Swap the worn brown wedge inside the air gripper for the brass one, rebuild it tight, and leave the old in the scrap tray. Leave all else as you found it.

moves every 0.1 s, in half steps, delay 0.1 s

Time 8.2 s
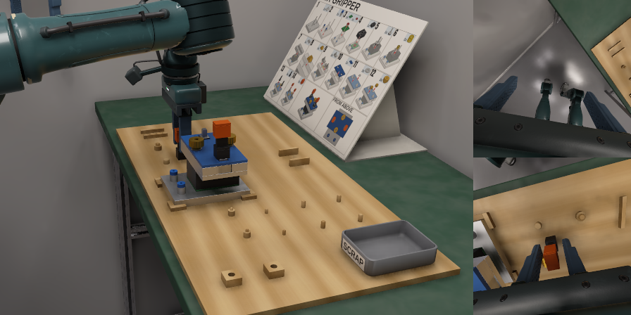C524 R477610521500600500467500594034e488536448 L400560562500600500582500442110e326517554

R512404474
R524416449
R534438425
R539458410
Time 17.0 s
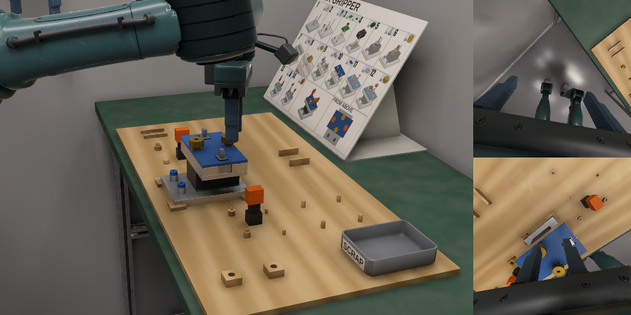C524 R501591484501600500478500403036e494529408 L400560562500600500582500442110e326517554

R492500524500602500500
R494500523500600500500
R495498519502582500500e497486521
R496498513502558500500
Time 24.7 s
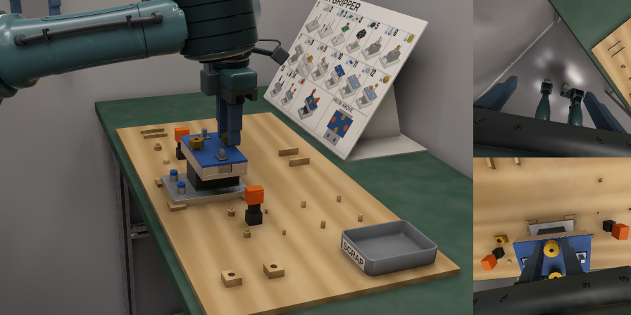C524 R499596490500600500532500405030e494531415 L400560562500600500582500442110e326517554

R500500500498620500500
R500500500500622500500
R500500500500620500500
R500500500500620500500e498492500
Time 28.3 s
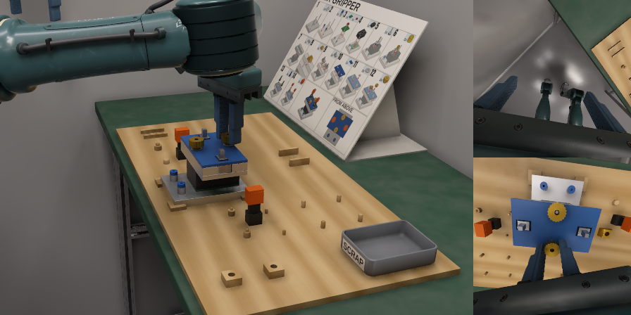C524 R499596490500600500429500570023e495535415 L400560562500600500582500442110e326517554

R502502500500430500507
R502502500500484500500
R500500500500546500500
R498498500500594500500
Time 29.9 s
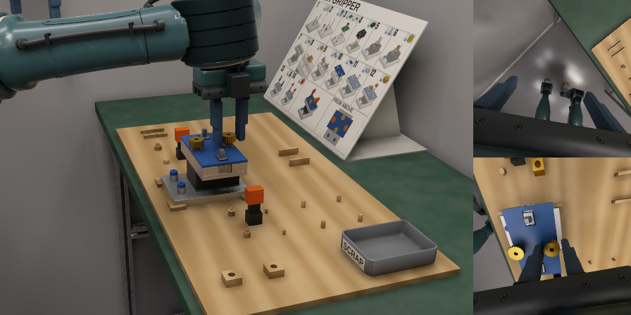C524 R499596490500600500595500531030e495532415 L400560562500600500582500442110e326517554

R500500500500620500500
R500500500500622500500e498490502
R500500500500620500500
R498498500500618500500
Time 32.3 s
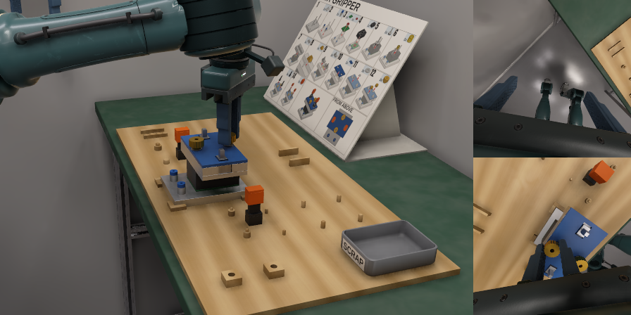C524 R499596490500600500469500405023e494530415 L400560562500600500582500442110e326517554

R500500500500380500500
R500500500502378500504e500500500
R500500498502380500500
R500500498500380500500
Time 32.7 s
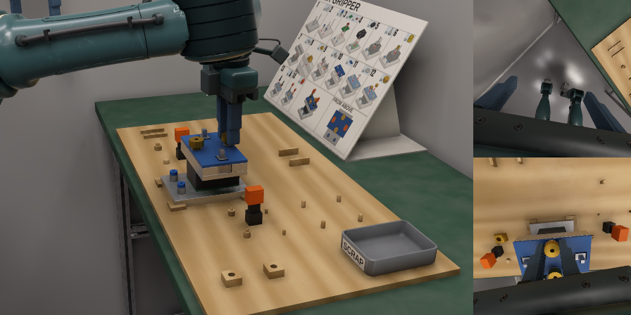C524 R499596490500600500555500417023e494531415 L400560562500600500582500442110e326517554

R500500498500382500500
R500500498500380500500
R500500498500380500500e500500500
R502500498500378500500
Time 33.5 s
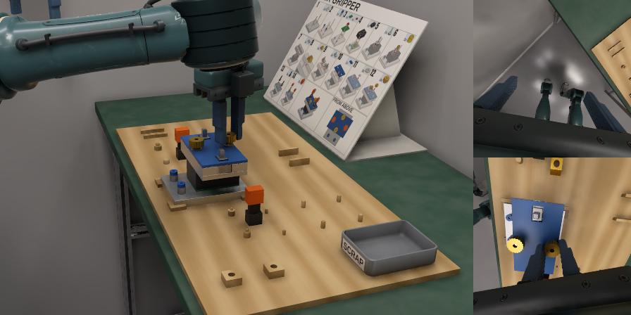C524 R499596490500600500570500572023e495533415 L400560562500600500582500442110e326517554

R502500500502380500500
R502500500500380498500
R502500500500380498500
R502500500500378500500
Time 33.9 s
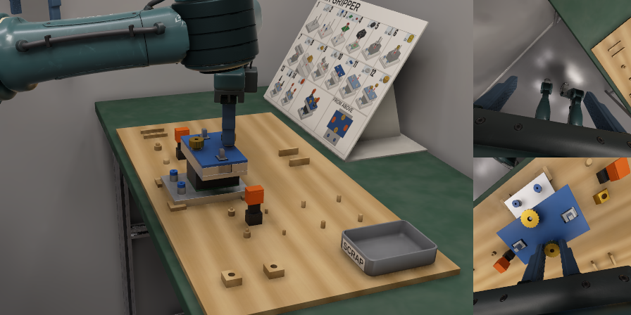C524 R499596490500600500489500599023e495534415 L400560562500600500582500442110e326517554

R502502500500378500500e500500498
R502502500502380500500
R502502500502390500510
R502502500500432500507
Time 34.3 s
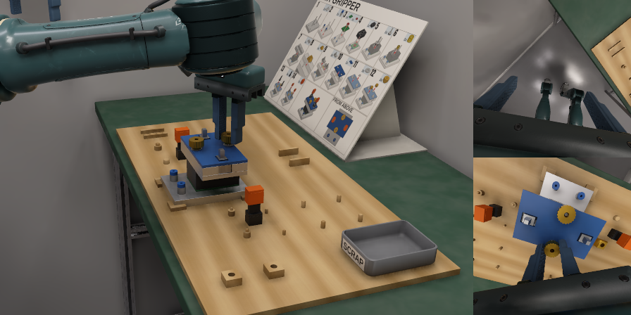C524 R499596490500600500415500552023e495535415 L400560562500600500582500442110e326517554

R502502500500484500500
R498500500500544500500
R498498500500594500500e499494496
R500500500500616500500
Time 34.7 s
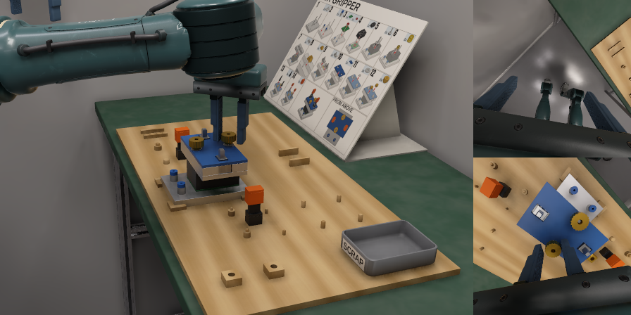C524 R499596490500600500408500538030e495535414 L400560562500600500582500442110e326517554

R500500500500620500500
R500500500500620500500e500494498
R500500500500620500500
R500500500500622500500
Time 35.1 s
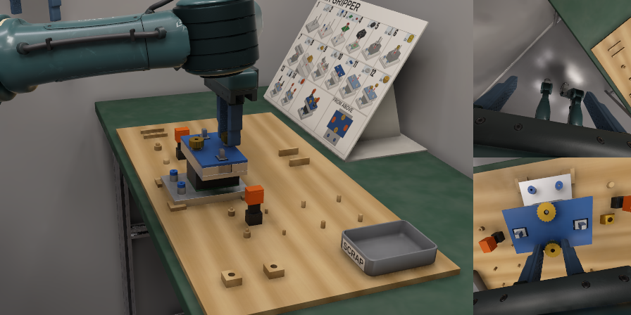C524 R499596490500600500470500595030e495534414 L400560562500600500582500442110e326516554

R500500500500620500500e498492502
R500500500500620500500
R500498502500620500500
R500500500500620500500
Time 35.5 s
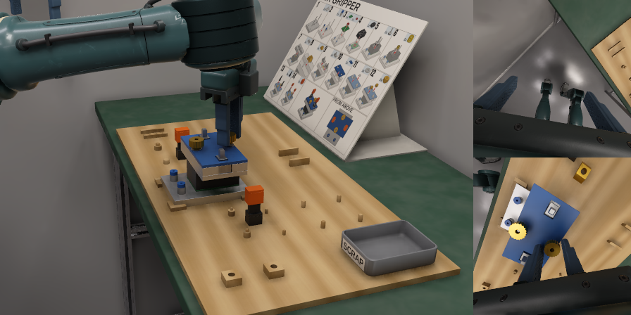C524 R499596490500600500556500583030e495533415 L400560562500600500582500442110e326517554

R500500500500620500500e499496496
R498500500500620500500
R498500500500620500500e498490502
R500500500500620500500
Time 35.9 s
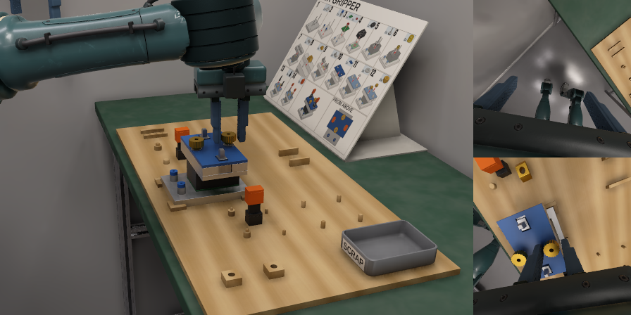C524 R499596490500600500600500509030e495533415 L400560562500600500582500442110e326517554

R500500500500620500500
R500500500500620500500
R500500500500620500500e498490500
R500500500500620500500
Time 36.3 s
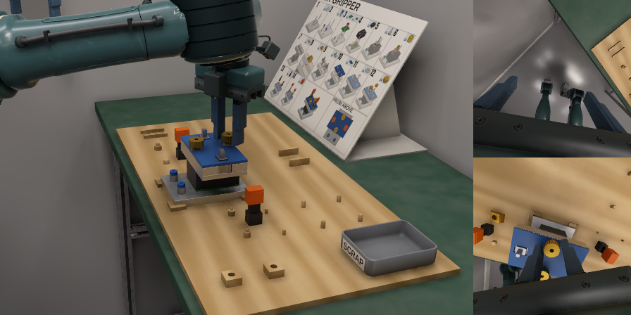C524 R499596490500600500569500428030e495532415 L400560562500600500582500442110e326517554

R500500500500620500500
R500500500500620500500
R500500500500620500500
R500500500500620500500e498490502
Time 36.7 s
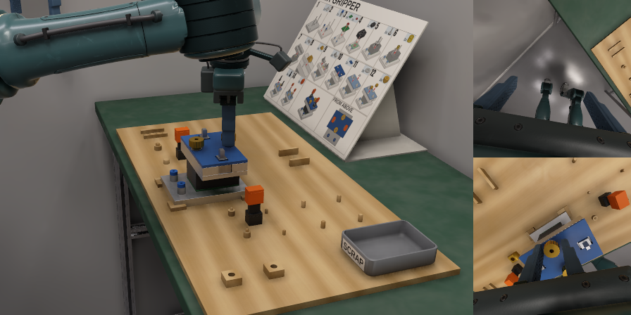C524 R499596490500600500487500401030e494530415 L400560562500600500582500442110e326517554

R500500500500620502500
R500500500500622502500
R500500500498614500500
R500500500498572500500
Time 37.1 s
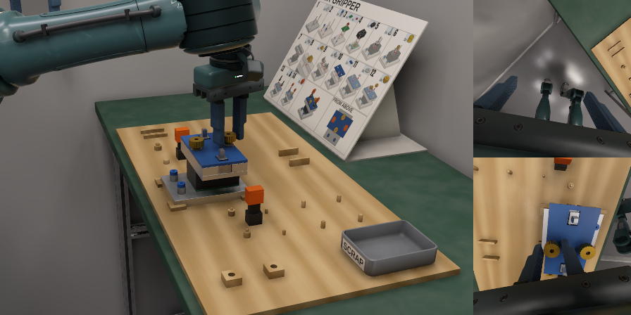C524 R499596490500600501415500448030e494529415 L400560562500600500582500442110e326517554

R500500500500526500500
hold
R500500500
R500500500500490500488e498492500
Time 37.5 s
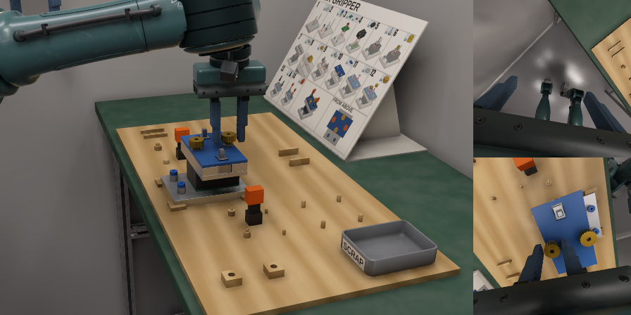C524 R499596490500600500402500478030e494529415 L400560562500600500582500442110e326517554

R500500500500450500500
R500500500500406500500
R500500500500384500500
R500500500500380500500
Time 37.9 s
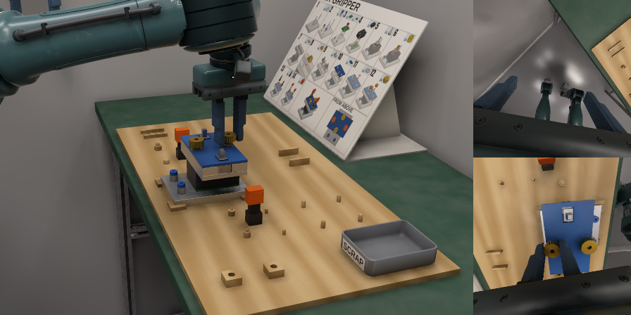C524 R499596490500600500417500445024e494529415 L400560562500600500582500442110e326517554

R500500500500378500492e500500500
R500500500500378500500
R500500500500380500500
R500500500500380500500
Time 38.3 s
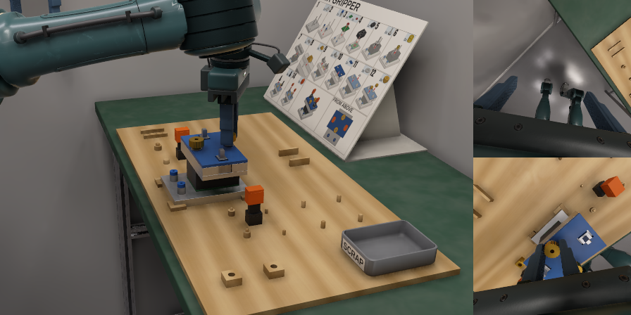C524 R499596490500600500491500400024e494530415 L400560562500600500582500442110e326517554

R500500498500380500500
R500500498500380500500e500500500
R500500498500378500500
R500500498500378500500
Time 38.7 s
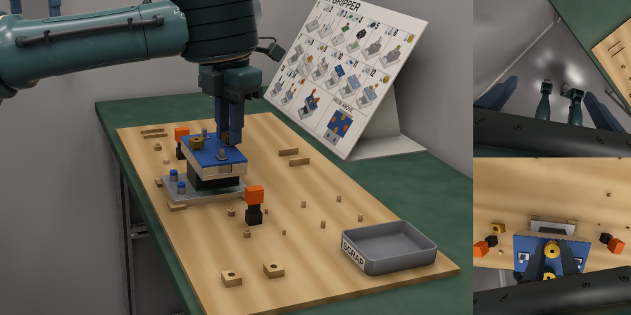C524 R499596490500600500571500430024e495531415 L400560562500600500582500442110e326517554

R500500498500380500500
R500500498500380500500
R502500498500380500500e500498498
R502500498500380500500
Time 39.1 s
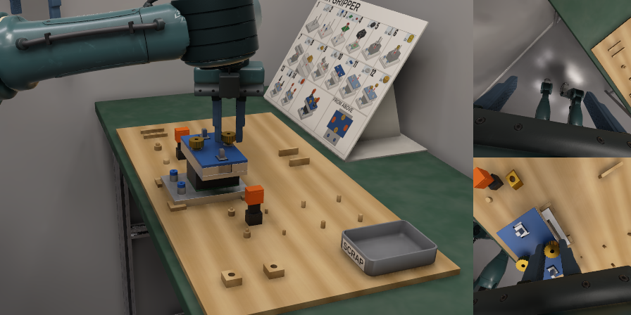C524 R499596490500600500599500512024e495533415 L400560562500600500582500442110e326517554

R502500498500380500500
R502500498500378500500
R502500498500380500500
R502500498500380500500e500498498
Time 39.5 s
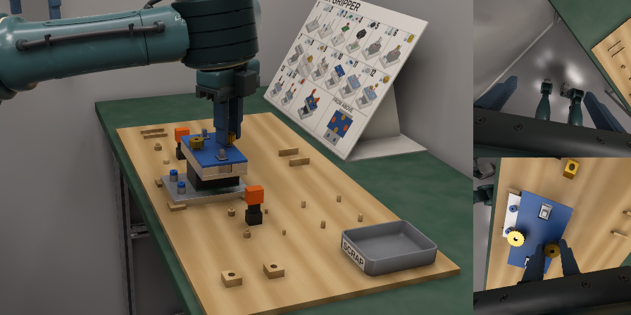C524 R499596490500600500552500585024e495533415 L400560562500600500582500442110e326517554

R502500498500380500500
R502500500500378500500
R502500500500382500500
R502500500502380500500
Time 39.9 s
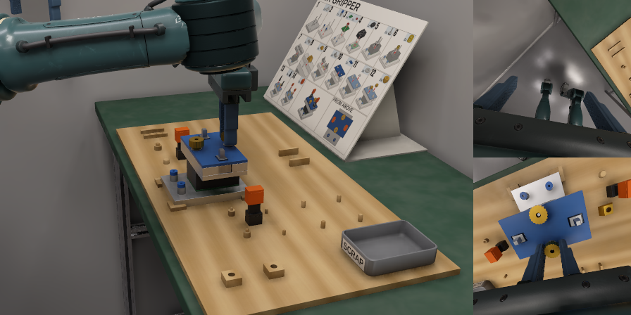C524 R499596490500600500466500594024e495534415 L400560562500600500582500442110e326517554

R502500500502378500500e500500500
R502500500500388500510
R502500500500430500506
R502500500500482500500
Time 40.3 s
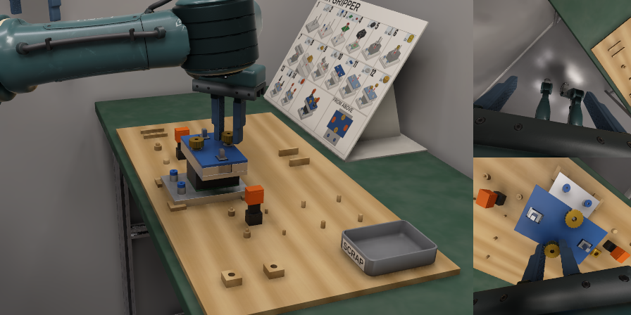C524 R499596490500600500406500535024e495535414 L400560562500600500582500442110e326517554

R500500500500542500500
R498500500500586500500
R498502500500606500500e500496498
R500502500500612500500
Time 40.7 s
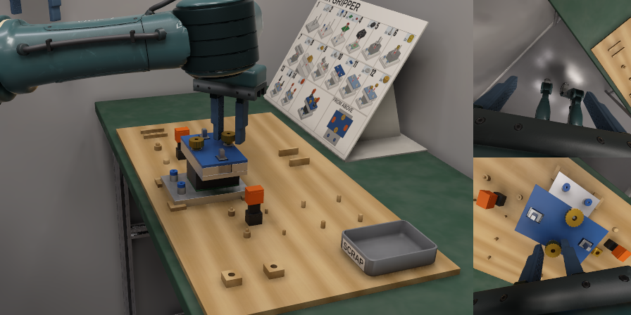C524 R499596490500600500416500554030e495535414 L400560562500600500582500442110e326517554

R500500500500610500500
R500500500500608500500e498492502
R500500500500610500500
R500498502500612500500
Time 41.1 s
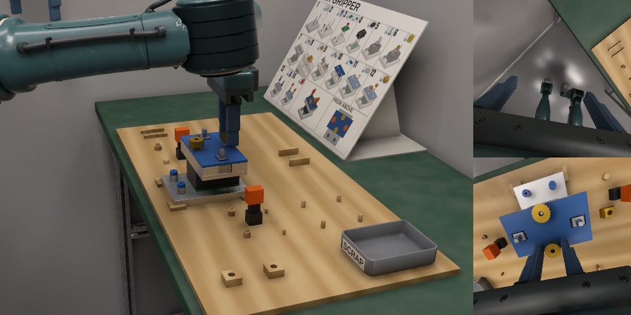C524 R499596490500600500481500598030e495534415 L400560562500600500582500442110e326517554

R500500500500612500500
R500500500500608500500
R500500500500608500500e500494498
R500500500500610500500
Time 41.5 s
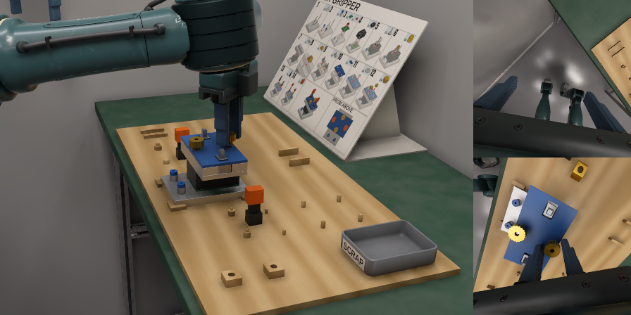C524 R499596490500600500559500580030e495534415 L400560562500600500582500442110e326517554

R500500500500610500500
R500500500500610500500e498492500
R500500500500610500500
R500498500500610500500
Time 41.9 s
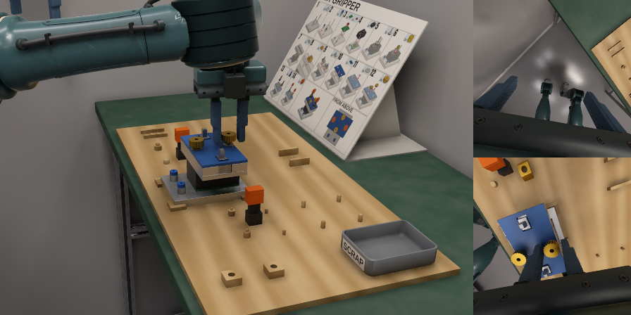C524 R499596490500600500599500513030e495532415 L400561562500600500582500442110e326517554

R500500500500610500500
R500500500500610500500
R500500500500610500500e498488502
R500500500500610500500
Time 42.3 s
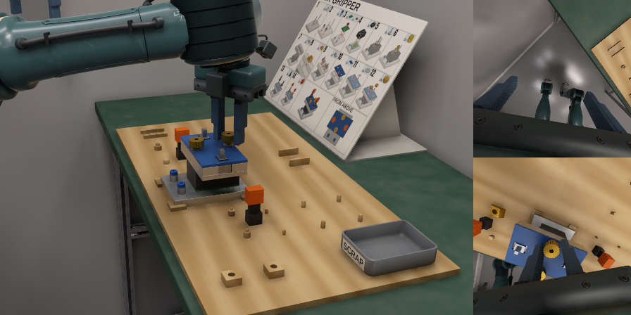C524 R499596490500600500577500436030e495532415 L400560562500600500582500442110e326517554

R500500500500610500500
R500502500500602500500
R500500500500564500500
R500500500500524500500
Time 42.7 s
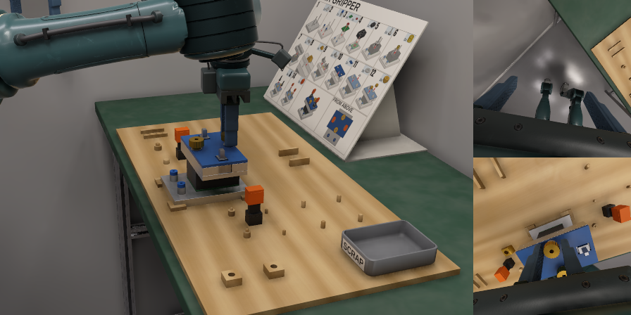C524 R499596490500600500508500400030e494531415 L400560562500600500582500442110e326517554

hold
R500500500
R500500500500492500489
R500500500500450500500
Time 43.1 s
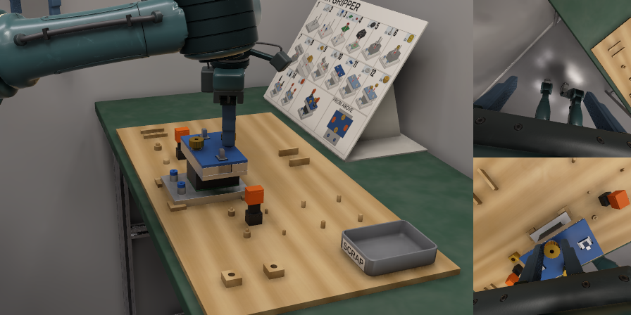C524 R499596490500600501498501400030e494531415 L400560562500600500582500442110e326517554

R500500500500406500500
R500500498500386500500e500500500
R500500498500380500500
R500500498500380498492
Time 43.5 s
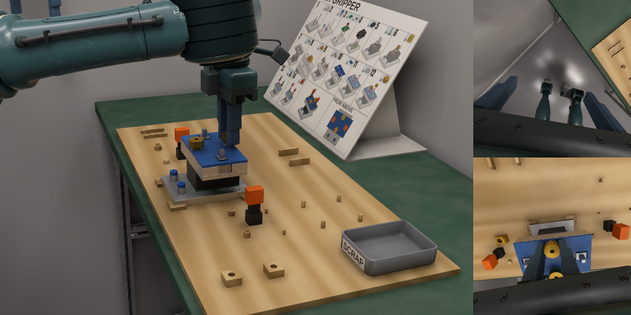C524 R499596490500600500552500415023e495531415 L400560562500600500582500442110e326517554

R500500498500380500500
R500500498500378500500e500500500
R500500498500380500504
R500500498500380500500
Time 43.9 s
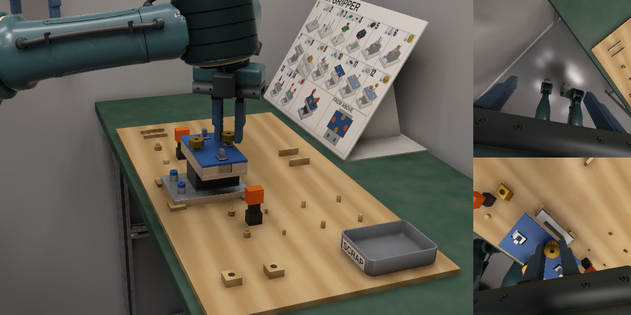C524 R499596490500600500599500487023e495532415 L400560562500600500582500442110e326517554

R502500498500380500500
R502500498500380498500
R502500498500380498500e500498498
R502500498500380500500
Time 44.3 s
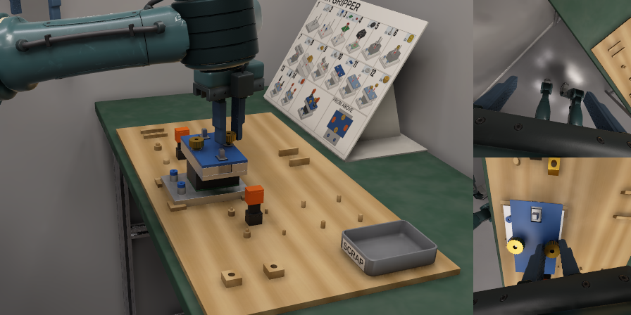C524 R499596490500600500572500569023e495534415 L400560562500600500582500442110e326517554

R502500500500380500500
R502500500502380500500
R502500500502378500500
R502500500500382498500e500498500
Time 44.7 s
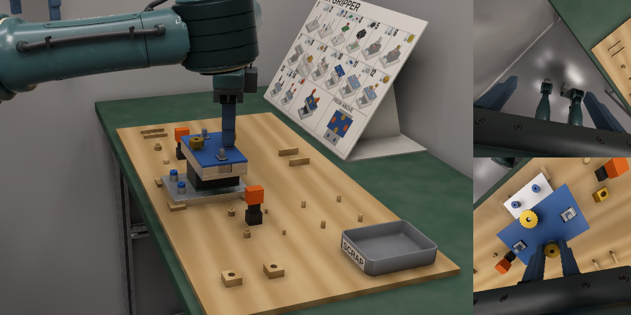C524 R499596490500600500491500600023e495534414 L400560562500600500582500442110e326517554

R502500500500380498500
R502500500500380500500
R502500500500388500500
R500496500500430498500
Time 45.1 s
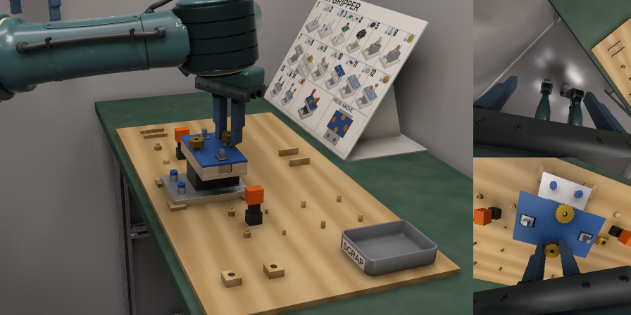C524 R499596490500600500417500556023e495535414 L400560562500600500582500442110e326516554

R500494500
R500494500500496500500
hold
hold
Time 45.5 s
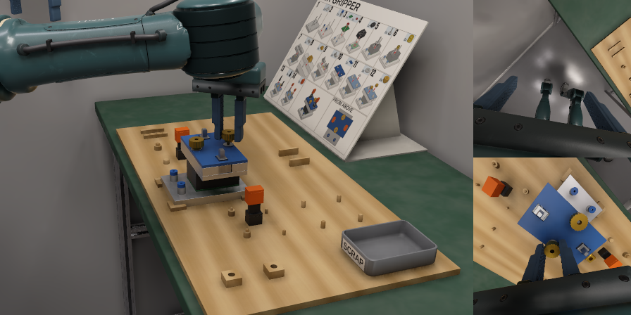C524 R499595490500600500404500528023e495535414 L400560562500600500582500442110e326516554

hold
R500468500500502500500
R500440498500510500500e495472497
R498436488500536500500
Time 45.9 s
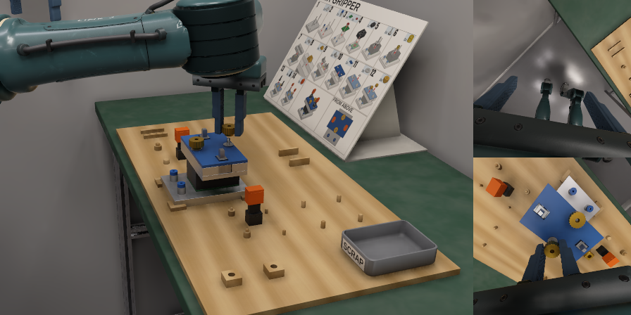C524 R499591490500600500404500529023e495535414 L400560562500600500582500442110e326516554

R496450478500564500500
R493476473500586500500
R491500469500602500500
R492516467500608500500
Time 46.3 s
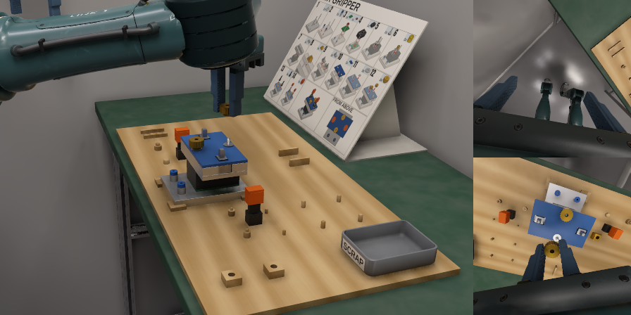C524 R498583485501600501432500573023e494531410 L400560562500600500582500442110e326517554

R492520467500608502500e497504468
R492522467500610502500
R490522467500610502500
R492524465500608500500
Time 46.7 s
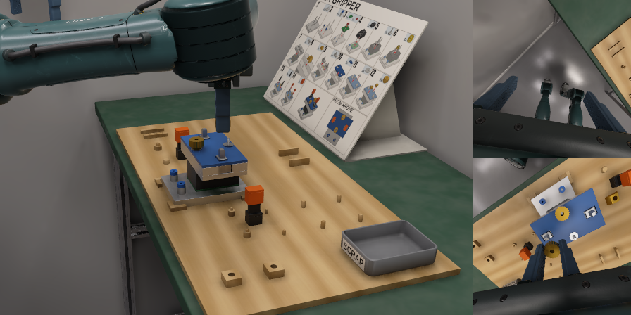C524 R496587478500600500506499600023e494532403 L400560562500600500582500442110e326517554

R492524467500608500500
R492524467500610500500e494512466
R490522467500610502500e492508467
R492522467500610502500e491508469
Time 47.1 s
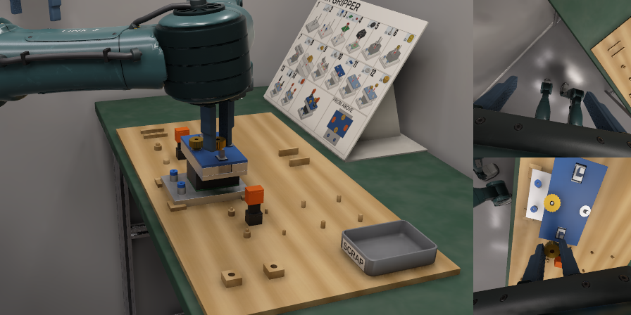C524 R494592470500600500576500565023e493536396 L400560562500600500582500442110e326516554

R492526467500608500500
R492534467500608500500
R492548467500604500500
R494572475500580502500
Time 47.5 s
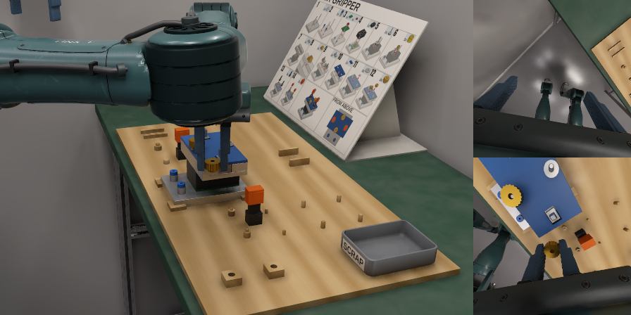C524 R493599463500600501599500489023e491539388 L400560562500600500582500442110e326517554

R495586485500552502500
R497574492500528500500
R498552498
R500526502
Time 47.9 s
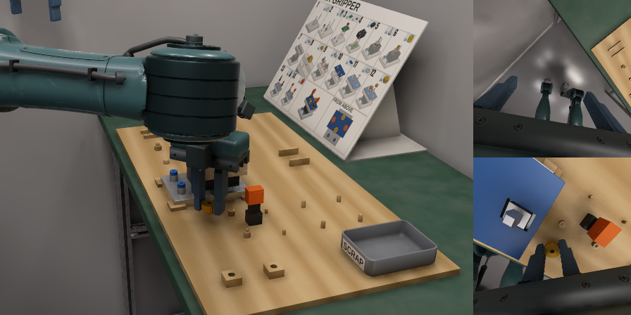C524 R492615460500600500590500457023e490543386 L400560562500600500582500442110e326517554

R500508500500500500510
R500500500500500500509
hold
hold
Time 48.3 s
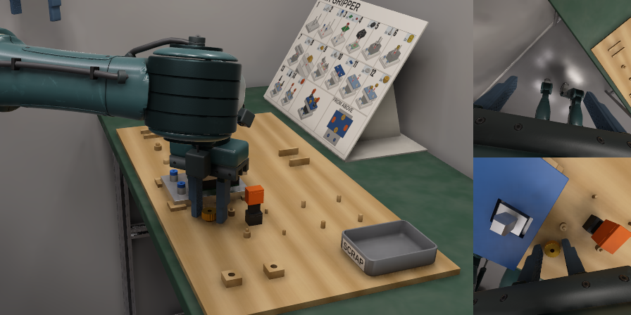C524 R492617460500600500590500457032e490543387 L400560562500600500582500442110e326517554

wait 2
R500470500
R500438500500502500504
R500414502500506500500e494482491
R499408506500516500500
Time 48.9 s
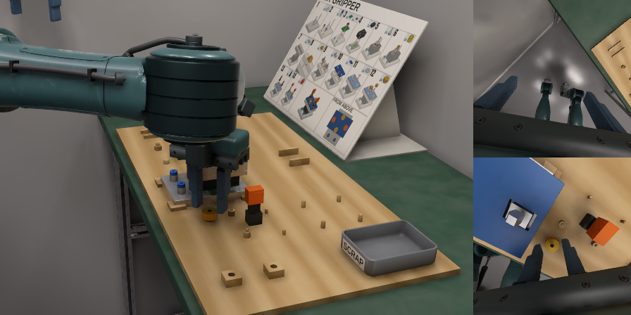C524 R492611460500600500590500456034e490543386 L400560562500600500582500442110e326517554

R495420519500544500500
R493442530498572500500
R492464538498590500500
R489482540500598500500
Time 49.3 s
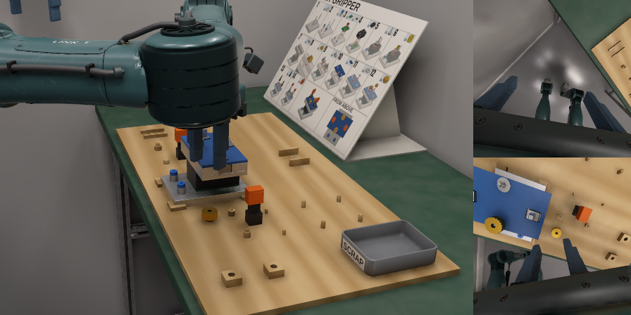C524 R491594464500600500572500431036e491538388 L400560562500600500582500442110e326517554

R487494541500604502500e509476543
R489498542500604502500
R491498542500604500500
R489498542500604500500
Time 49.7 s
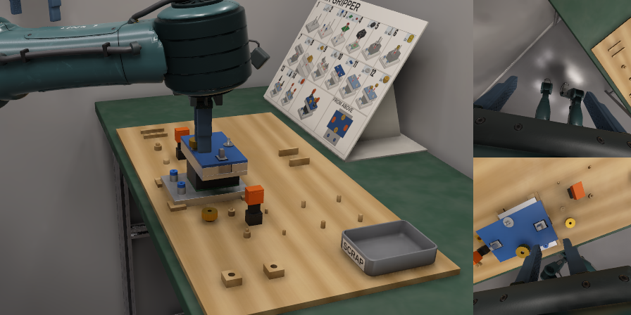C524 R489591473500600500505500400036e493534398 L400560562500600500582500442110e326517554

R489498542502602500500
R491498540500598500500
R491500532500582500500e502484534
R494500523500562500500e500484524
